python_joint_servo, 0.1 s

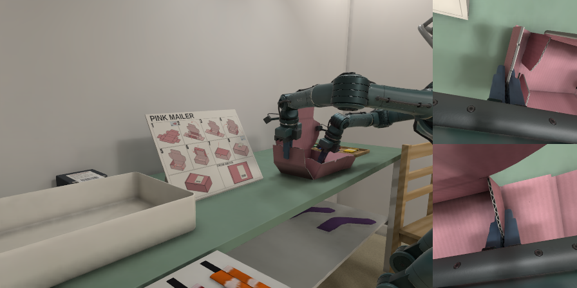R joints 75 20 -85 95 54 -87 81, 516 -40 18, 38 -4 -92, -11 -99 0, 2. L joints 103 51 -108 89 105 -71 29, 529 252 96, 11 -21 -97, -11 -97 20, 3. Torso joints 312. Base. Camera -1 1288 331, 64 -75 -17, -76 -65 0
right.servo_j([1.304, 0.346, -1.487, 1.655, 0.935, -1.517, 1.420])
right.gripper.move(0.002)
left.servo_j([1.806, 0.885, -1.879, 1.554, 1.834, -1.235, 0.514])
left.gripper.move(0.003)
torso.move(0.312)
base.move(0.000, 0.000, 0.000)

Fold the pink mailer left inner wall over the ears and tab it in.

right.servo_j([1.285, 0.348, -1.501, 1.638, 0.926, -1.489, 1.409])
right.gripper.move(0.000)
left.servo_j([1.868, 0.786, -1.905, 1.599, 1.742, -1.296, 0.665])
left.gripper.move(0.005)
torso.move(0.311)
